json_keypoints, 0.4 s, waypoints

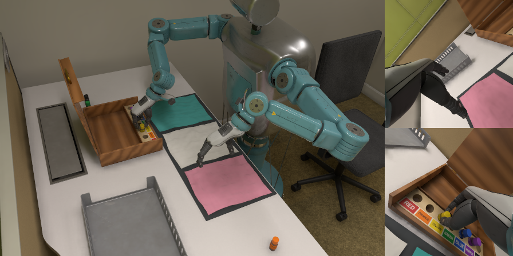R 574 -45 58, 0 -1 -100, 100 1 0, 6, tips 15 31 124, 16 60 125, 7 45 63. L 447 350 201, 0 0 -100, -100 0 0, 96, tips 15 12 123, 21 -106 124, 4 -106 125. Base. Camera 865 978 955, -35 -68 -65, -91 42 5
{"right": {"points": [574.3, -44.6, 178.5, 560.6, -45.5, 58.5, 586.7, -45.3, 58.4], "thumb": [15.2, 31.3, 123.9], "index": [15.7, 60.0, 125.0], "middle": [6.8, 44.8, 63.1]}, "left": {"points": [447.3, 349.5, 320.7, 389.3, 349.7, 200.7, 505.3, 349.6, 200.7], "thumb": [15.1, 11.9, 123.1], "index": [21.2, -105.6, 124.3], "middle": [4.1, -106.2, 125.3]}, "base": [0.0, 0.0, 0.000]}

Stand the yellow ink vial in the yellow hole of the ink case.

{"right": {"points": [574.3, -44.7, 178.1, 558.7, -45.7, 58.2, 588.8, -45.3, 58.0], "thumb": [15.0, 28.1, 124.1], "index": [15.4, 63.2, 125.3], "middle": [6.8, 44.9, 63.1]}, "left": {"points": [447.5, 349.6, 321.0, 389.5, 349.8, 201.0, 505.5, 349.6, 201.0]}, "base": [-0.1, 0.0, 0.000]}
